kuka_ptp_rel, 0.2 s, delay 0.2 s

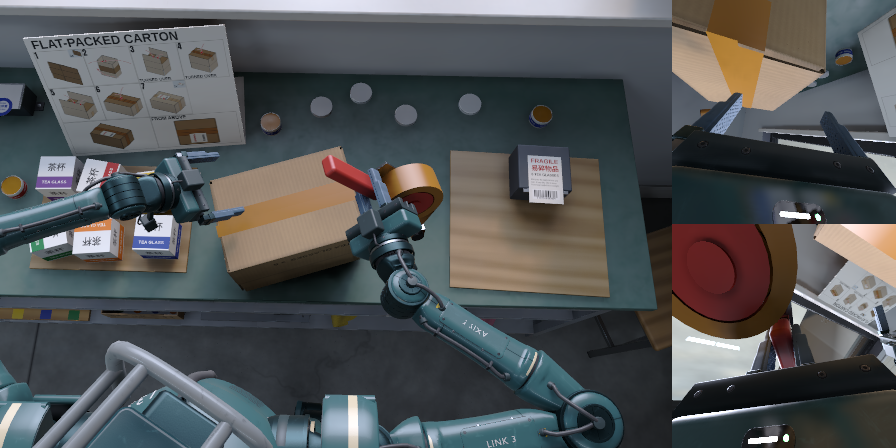R joints 76 84 -78 142 16 -44 39, 477 -240 392, 94 25 -21, -33 73 -60, 22. L joints 96 41 -106 106 82 -29 6, 521 27 258, 39 -64 -67, 89 45 8, 110. Torso joints 491. Base. Camera 124 -194 1265, 30 0 -95, 2 -100 0

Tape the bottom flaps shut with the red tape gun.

R: PTP_REL {A1 -0.66, A2 3.55, A3 -0.05, A4 -4.27, A5 14.45, A6 2.69, A7 -15.19}
R: GRIP(1.2)
L: PTP_REL {A1 -14.49, A2 3.74, A3 9.89, A4 8.41, A5 -23.40, A6 -4.79, A7 14.67}
SET_torso({t1 1.5})
